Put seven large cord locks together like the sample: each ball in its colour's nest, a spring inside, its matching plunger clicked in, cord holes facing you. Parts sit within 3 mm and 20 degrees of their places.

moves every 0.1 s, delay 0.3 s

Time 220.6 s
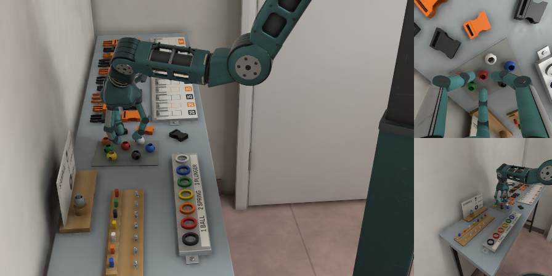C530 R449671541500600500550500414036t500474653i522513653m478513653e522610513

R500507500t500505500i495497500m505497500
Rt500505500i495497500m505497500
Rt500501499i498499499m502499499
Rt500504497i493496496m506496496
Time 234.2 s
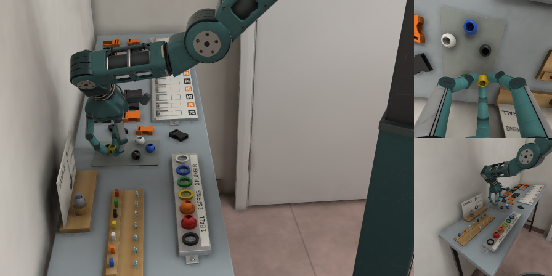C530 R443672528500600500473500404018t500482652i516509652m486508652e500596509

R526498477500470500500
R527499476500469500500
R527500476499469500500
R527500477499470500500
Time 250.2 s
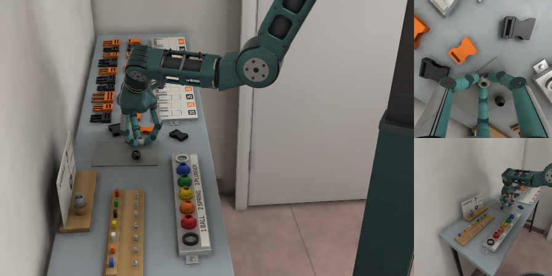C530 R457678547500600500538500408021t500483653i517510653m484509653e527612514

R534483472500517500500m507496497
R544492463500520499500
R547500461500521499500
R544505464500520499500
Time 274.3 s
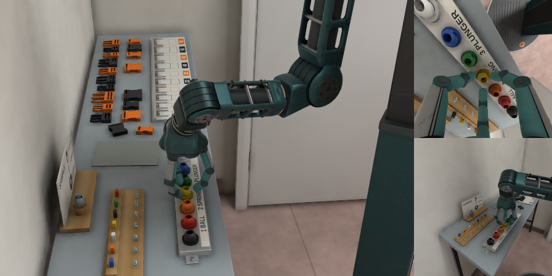C530 R487673489500600500549500413034t500475652i522513653m478513653e554618504

hold
hold
Rt500505500i495497500m504497500
hold
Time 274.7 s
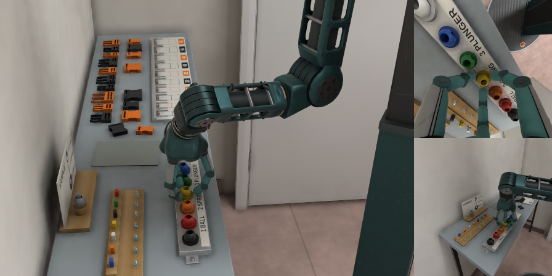C530 R487674489500600500549500413034t500475652i522513653m478513653e554618504

Rt500505500i495497500m505497500
Rt500505500i495497500m505497500
Rt500505500i495497500m505497500
Rt500499500i499499499m505497500
Rt500502499i496497498m503499499
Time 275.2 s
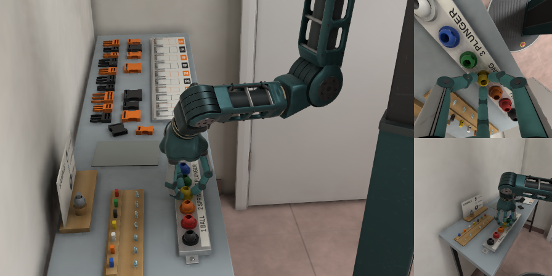C530 R487674489500600500549500413023t500480652i517510653m483510653e554618504

Rt500506497i491495495m506497496
R500500500t500506498i493496497m504497497
R500498500
R500497500500502498500
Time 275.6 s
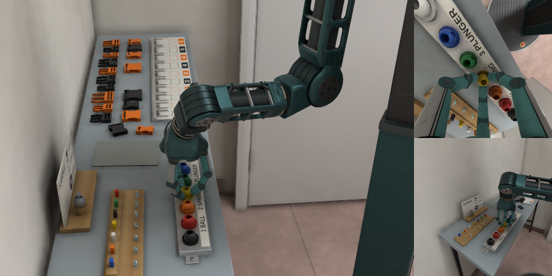C530 R487674489500600500549500413020t500481653i517510653m485509653e554618504

R499498500500505494500t500504498
R498500500499506491500
R498500500499507490500
R499500501499506492500
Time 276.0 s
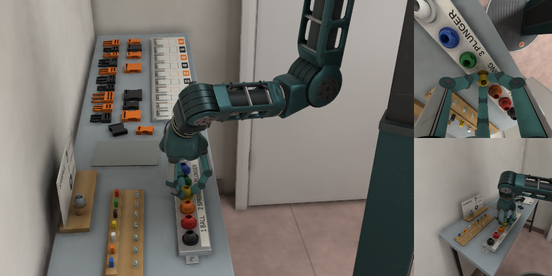C530 R488673489502600500547499412019t500482652i516509653m485508652e554618504

hold
R500500500500500499500
hold
hold
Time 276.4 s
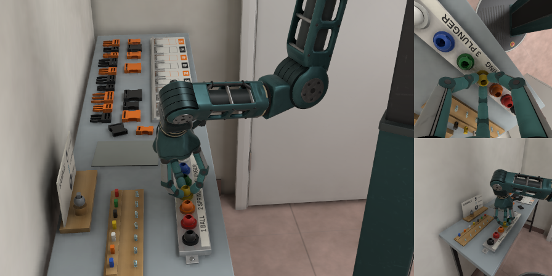C530 R487674489514599497538492408019t500482652i516509653m485508652e547617501

R500502500
R500503500
R500503500
hold
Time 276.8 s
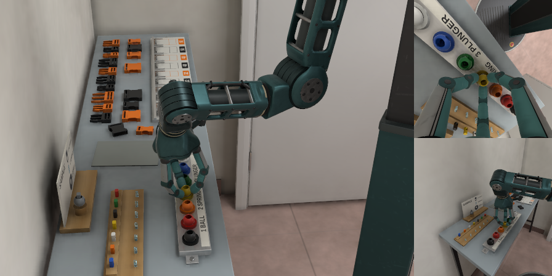C530 R487674489515599498539492408019t500482652i516509653m485508652e546617501

hold
Rt500503499i495496498m504498498
Rt500501499i498499499m501499499
Rt500499500i501500500m499500500
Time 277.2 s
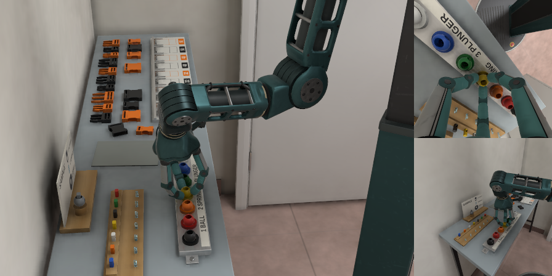C530 R487674489515599498539492408019t500482652i516509653m485508652e546617501

Rt500499500i501501500m499501500
Rt500498500i502501500m498501500
Rt500497500i502501500m498501500
Rt500494500i505503500m494503500
Ri505503499m494504500
Rt500496500
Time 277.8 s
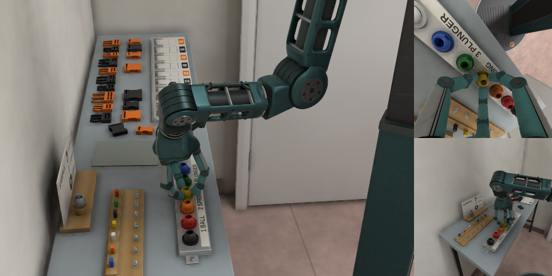C530 R487674489515599498539492408023t500480652i518510653m484509652e546617501

hold
R500499500
R499494500
R498488500
